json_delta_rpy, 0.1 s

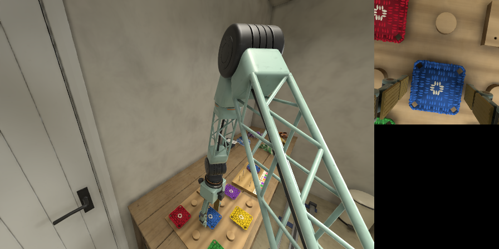R 569 76 45, 0 0 -100, 70 -71 0, 112. Base. Camera 73 210 776, 94 0 -34, 0 -100 0

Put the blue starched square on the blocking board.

{"arm": {"grip": 0.53}}
